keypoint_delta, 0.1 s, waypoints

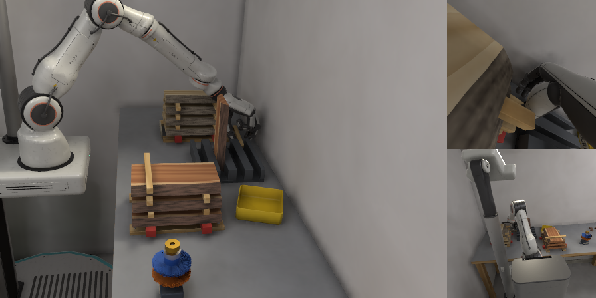R 120 699 1549, 12 99 -3, 98 -11 15, 30, tips 21 40 177, 34 92 178, 9 92 178, -14 57 94, -30 55 85. Base. Camera 741, 3 44 90, 100 -8 0

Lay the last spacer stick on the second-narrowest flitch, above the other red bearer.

R501517501496500498496501498t500501500i500500500m500500500r499500499l500500500
